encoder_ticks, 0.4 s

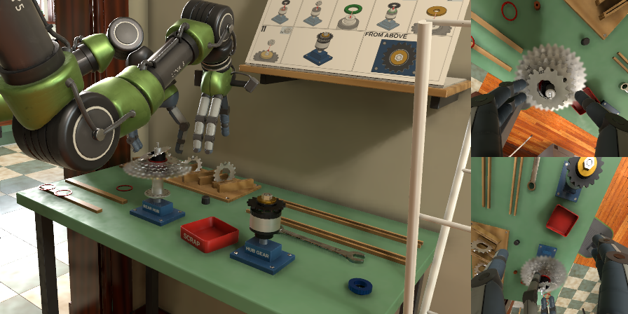R joints -23 21 99 10 -81 167, 584 12 200, 0 0 -100, -79 -61 0, 126, tips 0 -75 146, 12 74 147, -12 74 147. L joints -4 4 113 23 -85 148, 521 143 159, 0 -1 -100, 75 -66 0, 75, tips 0 49 146, 12 -44 146, -12 -44 146. Torso joints 733. Base. Camera 50 -757 435, 58 76 -28, 80 -60 5
1786,2282,3173,2157,1131,3947,126,0,-75,146,12,74,147,-12,74,147,1997,2099,3339,2313,1086,3729,75,0,49,146,12,-44,146,-12,-44,146,733,0,0,2048

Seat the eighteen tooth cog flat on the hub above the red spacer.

1786,2282,3173,2157,1131,3947,126,0,-75,146,12,74,147,-12,74,147,1997,2102,3348,2312,1074,3734,72,0,45,145,12,-44,146,-12,-44,146,733,0,0,2048
